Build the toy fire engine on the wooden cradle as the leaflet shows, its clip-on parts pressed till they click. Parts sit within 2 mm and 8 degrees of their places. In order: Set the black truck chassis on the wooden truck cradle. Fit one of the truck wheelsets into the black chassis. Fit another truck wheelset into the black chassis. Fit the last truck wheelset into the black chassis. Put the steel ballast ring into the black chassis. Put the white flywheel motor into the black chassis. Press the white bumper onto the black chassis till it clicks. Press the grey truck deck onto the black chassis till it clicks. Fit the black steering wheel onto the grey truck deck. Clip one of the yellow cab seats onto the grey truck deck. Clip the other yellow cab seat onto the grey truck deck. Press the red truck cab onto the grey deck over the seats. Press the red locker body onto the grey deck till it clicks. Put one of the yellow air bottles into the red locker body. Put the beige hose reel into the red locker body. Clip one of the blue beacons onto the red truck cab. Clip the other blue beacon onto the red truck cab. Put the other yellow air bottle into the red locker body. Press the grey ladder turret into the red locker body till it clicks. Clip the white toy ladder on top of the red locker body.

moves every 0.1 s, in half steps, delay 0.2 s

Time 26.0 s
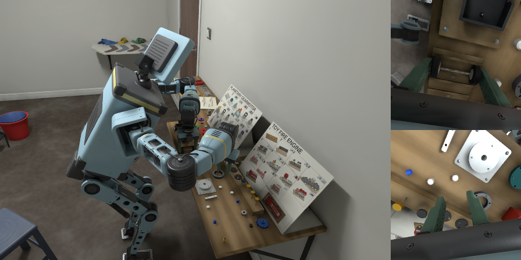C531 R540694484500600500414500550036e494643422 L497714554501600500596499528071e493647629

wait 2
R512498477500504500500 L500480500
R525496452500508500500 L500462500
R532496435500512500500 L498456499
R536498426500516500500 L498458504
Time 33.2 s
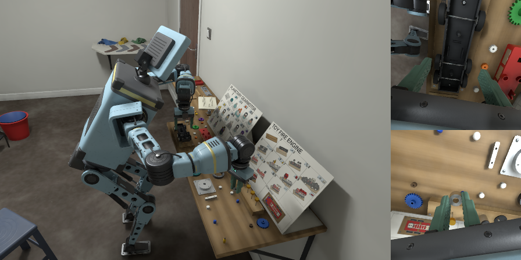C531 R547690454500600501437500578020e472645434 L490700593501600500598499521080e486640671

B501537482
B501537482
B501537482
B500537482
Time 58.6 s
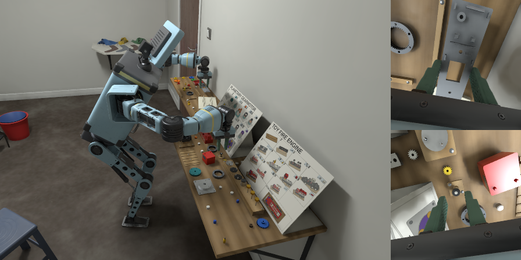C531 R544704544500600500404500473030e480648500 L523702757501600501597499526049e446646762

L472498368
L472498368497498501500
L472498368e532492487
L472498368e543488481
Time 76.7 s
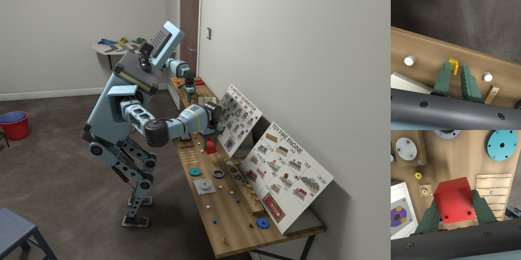C531 R526695534500600500410500456049e465645487 L495714710500600501467499594018e441649763

L498500499500500500482
hold
hold
hold
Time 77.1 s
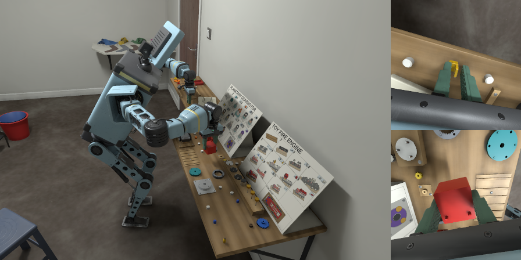C531 R526695534500600500410500456049e465645487 L495714710500600501467499594004e441648763

hold
hold
L500470500
L500442496500504500500
L497440471500528500500
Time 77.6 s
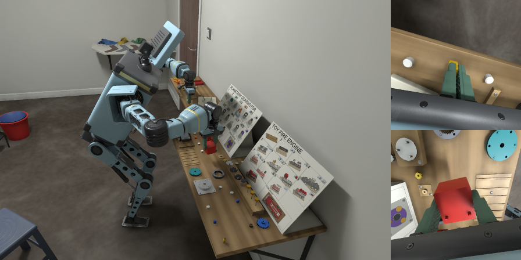C531 R526695534500600500410500456049e465645487 L495712710500600501467500594003e441648763

L494448443500554500500
L495464426502564501500
L495478420501566503500e568480473
L493488421499566502500e568480468
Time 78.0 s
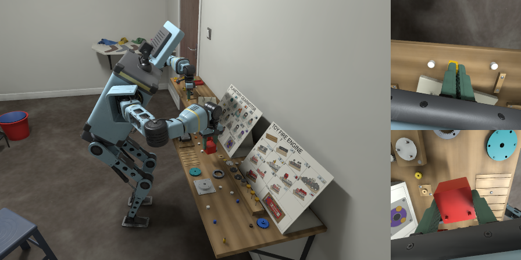C531 R526695534500600500410500456049e465645487 L494700700501600501500499600003e449645761

L494492423498566499500e563484464
L493494425500566500500e565490460
L494494428500566500500e563488455
L494496428499566502500e561490454
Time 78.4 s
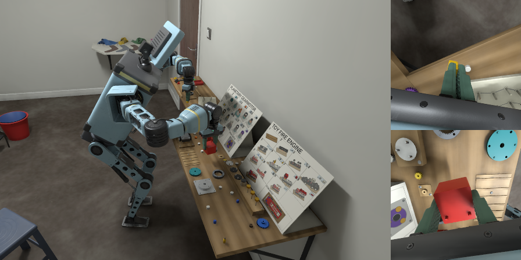C531 R526695534500600500410500456049e465645487 L493698682501600501549499587003e463641753

L493494430497566501500e556492450
L495494430498566499500e555494448
L494494432500564500500e552492444
L494494432500564500500e550490439
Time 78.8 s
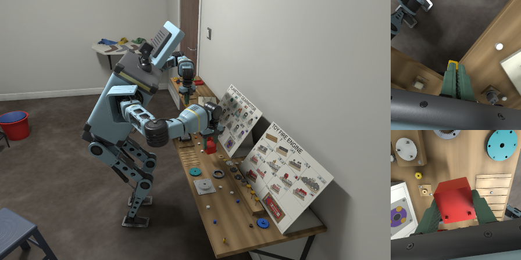C531 R526695534500600500410500456049e465645487 L492697667500600501585499552003e476639742

L494494432500566500500
L494494432500566500500
L494496432499566502500
L494494432497566501500
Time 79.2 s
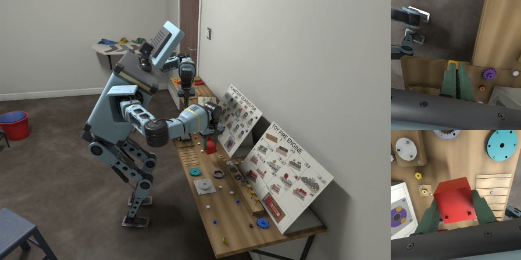C531 R526695534500600500410500456049e465645487 L491696652500600501600499504003e487638727

L493494430498566499500e533494429
L494494428498566499500e529490428
L494494428500566500500
L495494426500566500500
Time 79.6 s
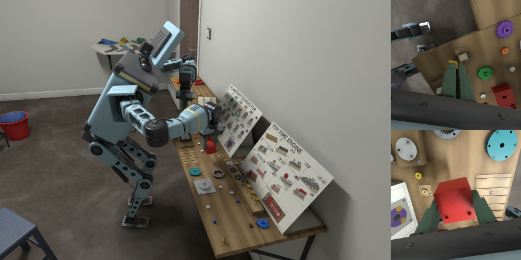C531 R526695534500600500410500456049e465645487 L489694636500600500589500455003e495637712

L494494423498564499500
L493496419498564499500
L493500419500562500500e511502418
L493506430500554500500e506502426
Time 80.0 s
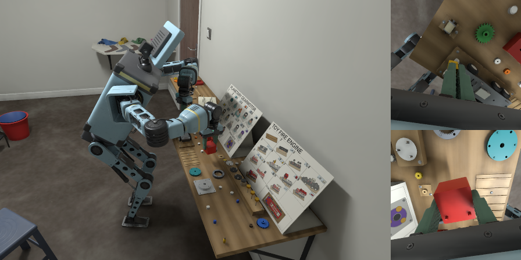C531 R526695534500600500410500456049e465645487 L488693619500600500556500417003e499638694

L495510446498544499500e502508444
L497508471498524499500e501506472
L499504491
hold
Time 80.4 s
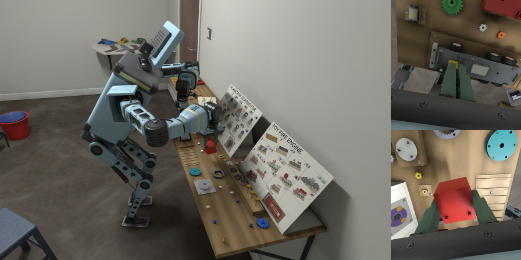C531 R526695534500600500410500456049e465645487 L487695607500600501528500404003e500639682

hold
L502508501
L503518499497500501500
L501528498
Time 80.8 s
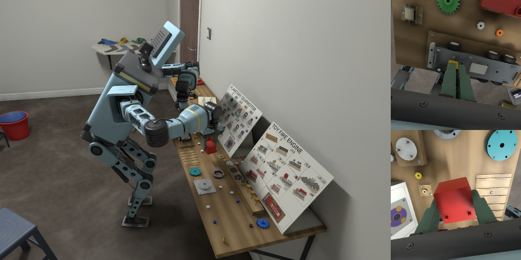C531 R526695534500600500410500456049e465646487 L487695607501600500528500404003e500639682

L500532500
L499526502
L500518500
L500514500
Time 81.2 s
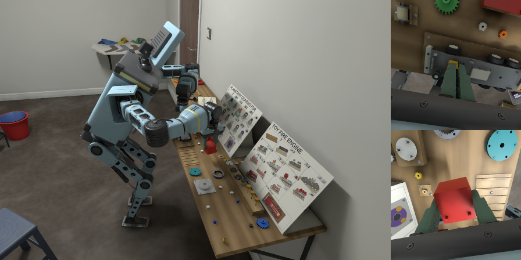C531 R526695534500600500410500456049e465646487 L488701607500600499528499404003e501643683

L500512500
L500516500
L500520500
L500520500
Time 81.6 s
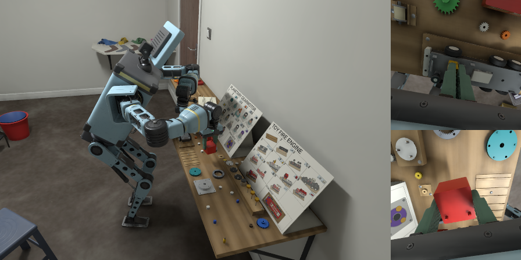C531 R526695534500600500410500456049e465646487 L488703607500600499528499404003e501644682

hold
hold
L500510500
L500502500500502500510
L500500500
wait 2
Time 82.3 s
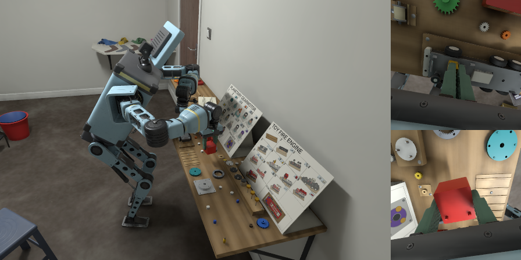C531 R526695534500600500410500456049e465646487 L488703607500600500527499404011e501644682

R496500505 L500496500
R485498524500502500500 L500472500
R472496549500504500500 L501450507500498500500
R460494574500504500500 L505464550500494500500e496472550
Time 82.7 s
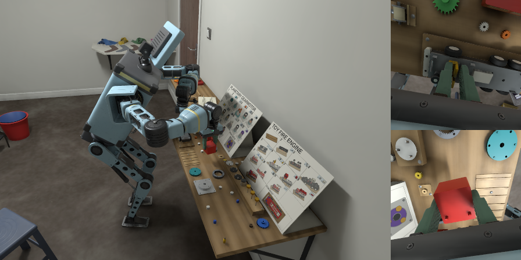C531 R525695535500600500410500456049e465646487 L488702607500600499527499404013e501643682

R451492588502504501500 L507492595499490502500
R447492597502506501500 L510502619499488502500
R445492603500508500500 L510506628502486501511
R442490604500508500500e550486541 L509504630502486501500
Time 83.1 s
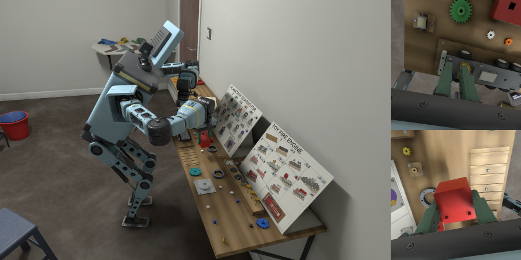C531 R516693552501600501409501460049e470644491 L489696621500600499532499405013e499640701

R442490604502508501500e556480552 L509506632500486500500e441504632
R442490604501508503500 L506504633500484500500e428502628
R444490604500508500500 L507504631502484501500e416506625
R442494604500508500500 L507506631502484501500e404510613
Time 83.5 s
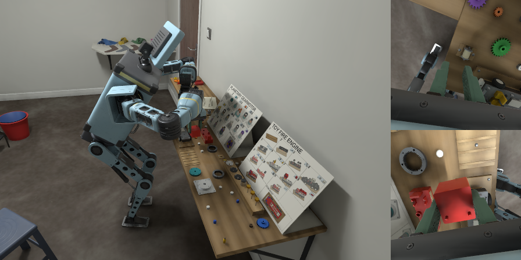C531 R504691575501600501406501465049e482641503 L490697650501600499542499409024e486642730

R444492600502508501500 L505504631502482501500
R450494592502508501500 L503504630502482501500
R455502581 L502508632502482501500
R465506566502504501500 L502504632500482500500
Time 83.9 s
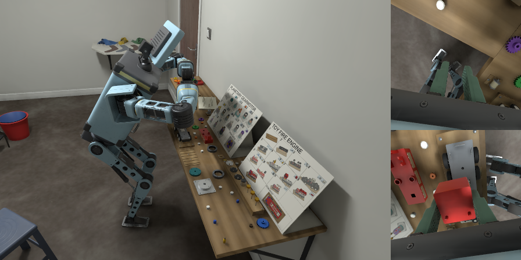C531 R491689597501600501404501471049e495637522 L491698678500600499554500416024e463645753

R473510547 L500504631500482500500
R485508524500502500500 L501504629503482499500
L500504631503482499500
L499504630500482500500
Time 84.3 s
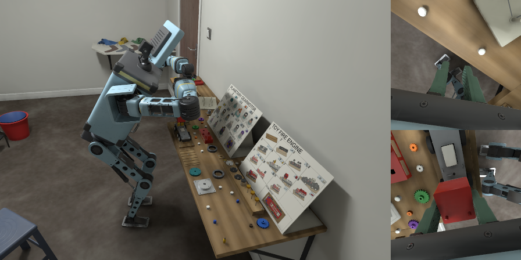C531 R484691610500600501404501474049e499637533 L491699704500600499563499423024e442647763

L497504629500482500500e423508508
Re498494499 L496504631503484499500e437508504
L496504631503484499500e450506500
L496504631500482500500e461504501
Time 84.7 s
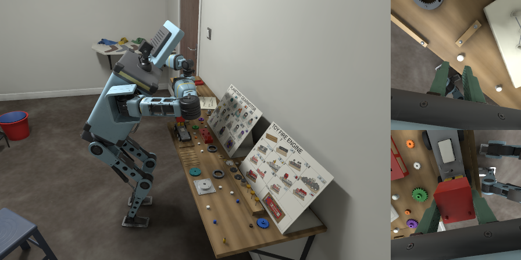C531 R484691610500600501403501474049e499637534 L490700736500600499575500433024e419649767

L494506630502482501500e474504500
L495504628503484499500e485502500
L494504630503484499500e495500502
L492504631503484499500e507498503
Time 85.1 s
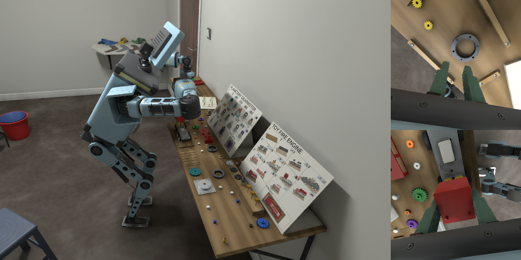C531 R484691610501600501403501474049e499637534 L488701765499600500582500443024e412649767

L492504629502486501500e519498502
L493506617502488501500e530498502
L494510604503488499500e535498500
L494516585503490499500e533500499
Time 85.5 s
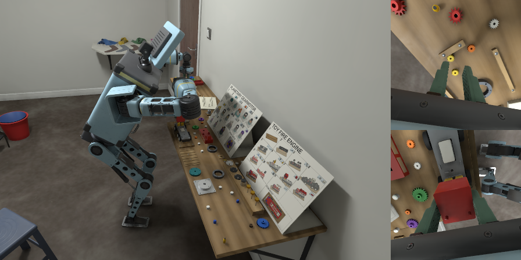C531 R484691610501600501403501474049e499637534 L486702794499600499588500453024e416649767

L496520561502494501500
L502512531
L505504509
R500500500 L503500499503500499500
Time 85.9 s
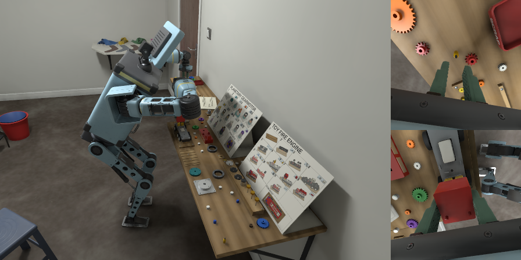C531 R484691610501600501403501474049e499637534 L484705810499600500591501459024e422649767

hold
hold
hold
hold
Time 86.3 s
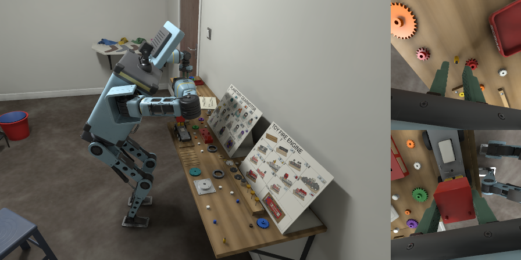C531 R484691610501600501403501474049e499637534 L484705811500600501591501459024e422649767

hold
L503502499
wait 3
R500508500 L499520502500500500495
R500518500 L499538502
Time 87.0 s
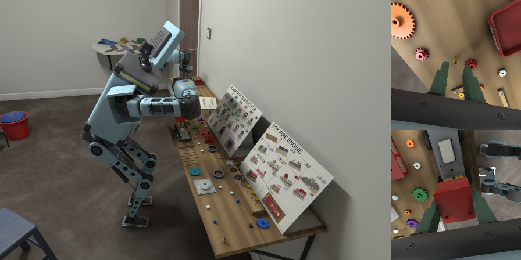C531 R484691610501600501403501474049e499637534 L485706810500600501591501459024e422649767

R500528500 L500542500
R500534500 L500534500500498500481
R500528500 L500518500
R500516500 L498508499500500500500
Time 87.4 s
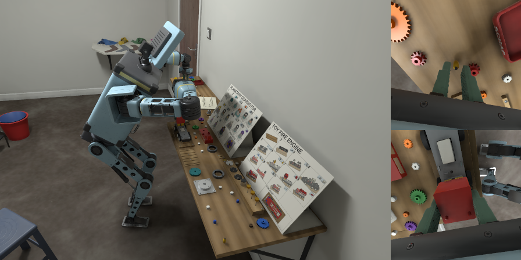C531 R484696610500600501403501474049e500640535 L485713811499600501591501459012e423650767

R502512501
R502512501
R500510500
R499512502
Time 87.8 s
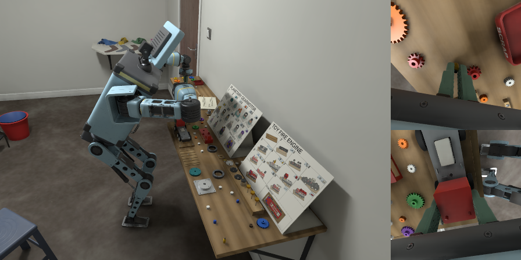C531 R484700610501600501403501474049e500642535 L485713811500600501591500459008e422650767

R499518502
R499522502 L500508500
hold
R500520500500500500500
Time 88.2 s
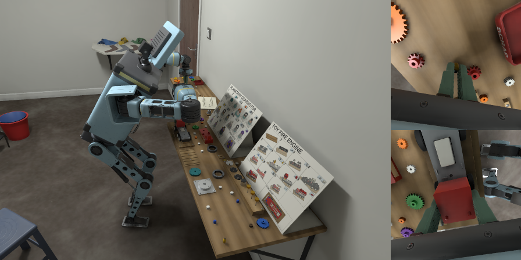C531 R484700610501600501403501474049e500642535 L485713811500600501591500459008e423650767

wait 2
R500510500
R500502500500500500510
R500500500500500500509
hold
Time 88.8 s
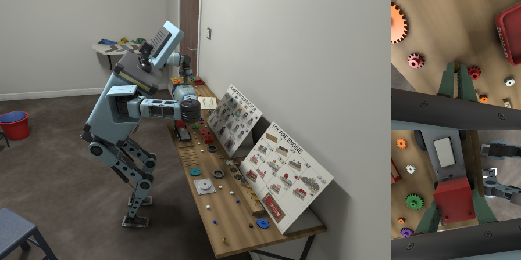C531 R484700610500600500403501474056e500643535 L485713811500600501591501459008e423650767

hold
R501496503 L500506500
R501480503 L500494500
R501462503 L500476500
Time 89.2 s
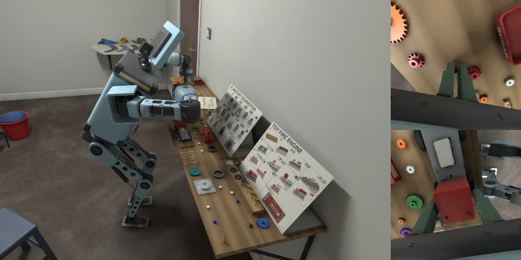C531 R484700610501600501403501474058e500642535 L485713811500600501591501459008e423650767

R500456500 L500448500
R502458496500504500500e497468497 L498430499
R514468493500530500500 L498432499
R529480488500556500500 L500448500
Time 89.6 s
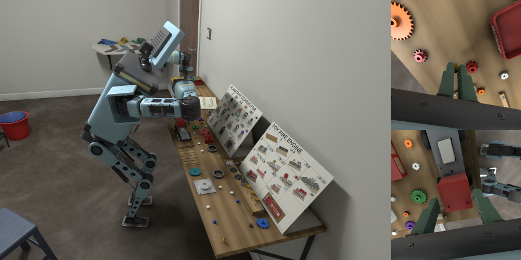C531 R484691610501600501403501475058e499637534 L485703811500600501591501459008e422649767

R537490485500566500500 L500472500
R537496485500568500508
R532500486500568500500 L500500500
R532502487500568500500e493490486
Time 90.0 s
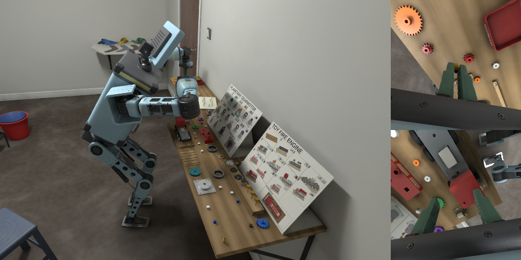C531 R491688607501600501402501522065e497635530 L484696810500600501591501459008e422648767

R532504487500566500500e493490486
R532502487500566500500e494494489
R530502487500568500500e494494489
R530502487500568500500
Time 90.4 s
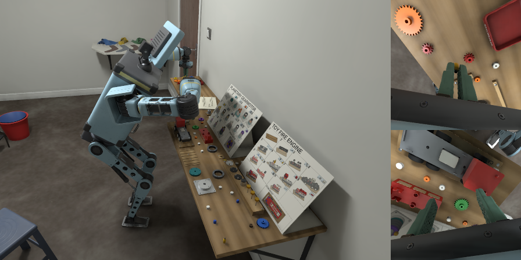C531 R498689604500600500426500567066e496633527 L484696811499600501591501459008e422648767

R530504487500568500500
R529504488500568500500
R529504488500568500500
R529504488500568500500
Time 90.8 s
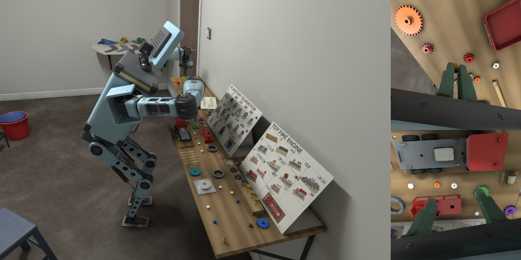C531 R505689602500600501470500595066e495633525 L485696811500600501591501459008e422648767

R529506488500568500500
R529506488500568500500e496494494
R530506487500566500500e496494494
R530506487498566499500e497494497
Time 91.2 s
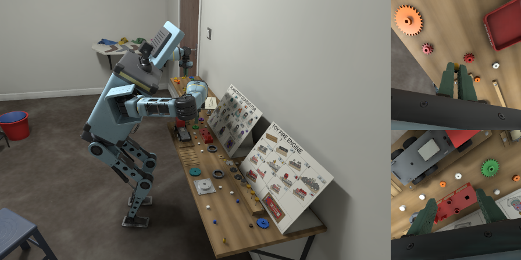C531 R511690599500600501521499598066e494633523 L485696811499600501591501459008e422648767

R532508487500568500500
R531510489501568498500
R532514487501566498500
R530518487500566500500
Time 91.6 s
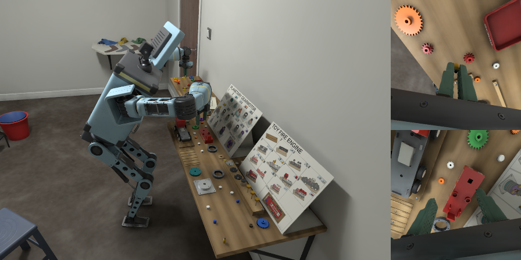C531 R518692596500600501567499574066e494632523 L484696811499600501591501459008e422648767

R524526489500568500500
R521530492500564500500
R512520497500538500500
R503506499500512500500
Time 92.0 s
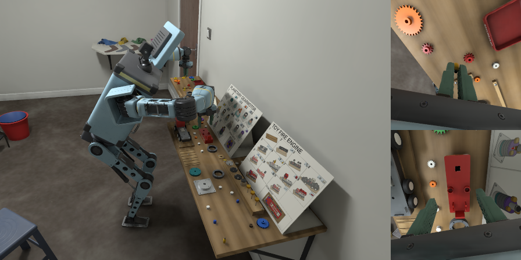C531 R524697594501600501595499532066e494635522 L485696811500600501591501459008e422648767

hold
R500500500
R500504500500500500489
R500524500
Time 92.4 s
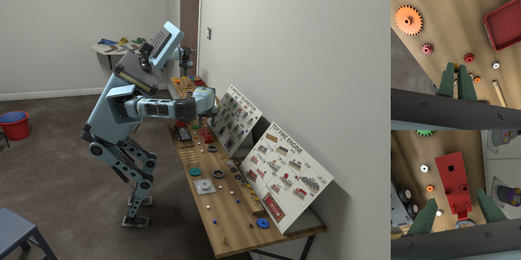C531 R524698594501600501596499527066e494635522 L484696811499600501591501459008e422648767

R500546500e507514505
R499560502
R499560502
R500548500
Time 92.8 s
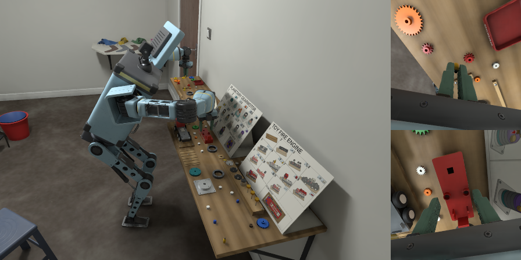C531 R524707594501600501596499527055e495638523 L485696811500600501591501459008e422648767

R500532500
R500516500
hold
hold
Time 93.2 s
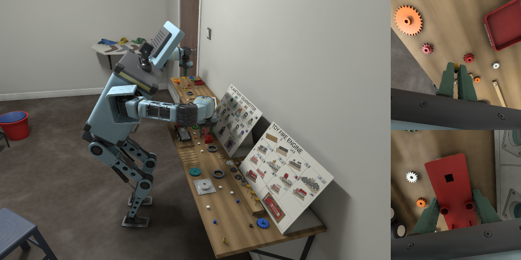C531 R524715594500600501596499527055e496643524 L485696811499600501591501459008e422648767

R500498500500500500485
hold
R500500500
hold
hold
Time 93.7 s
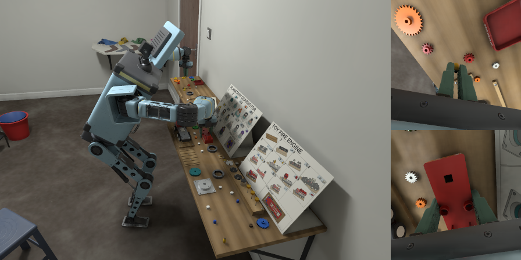C531 R524715594501600501596499527050e496642524 L485696811499600501591501459008e422648767

hold
R500482500
R500460500
R500438500
R500428500
R500432500
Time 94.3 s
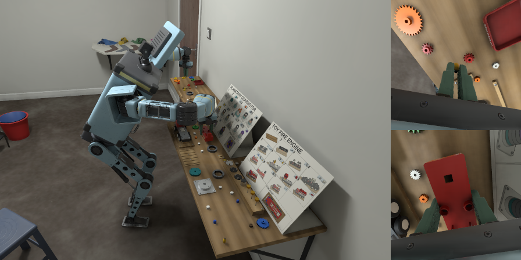C531 R524707594501600501596499527050e495639523 L485696811499600501591501459008e422648767

R500446500
R500468500
hold
hold
